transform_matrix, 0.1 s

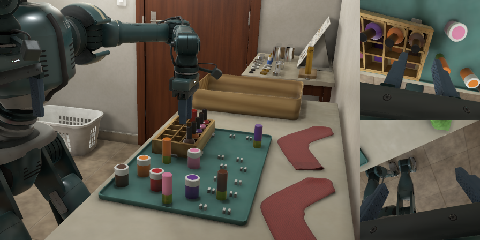R 310 -301 270, 0 0 -100, 0 -100 0, 110. L 383 237 125, 0 1 -100, 17 -99 -1, 40. Base. Camera 886 -786 520, -43 84 -33, 89 46 2
right matrix: 1.000 0.000 0.000 0.310 0.000 -1.000 -0.001 -0.301 0.000 0.001 -1.000 0.270; gripper: 0.110
left matrix: 0.986 0.165 -0.002 0.383 0.165 -0.986 0.006 0.237 -0.001 -0.007 -1.000 0.125; gripper: 0.040
base: 0.000 0.000 0.000

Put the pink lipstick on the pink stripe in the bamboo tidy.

right matrix: 1.000 -0.001 0.000 0.310 -0.001 -1.000 0.000 -0.301 0.000 0.000 -1.000 0.270
left matrix: 0.986 0.165 0.000 0.400 0.165 -0.986 0.003 0.185 0.001 -0.003 -1.000 0.123
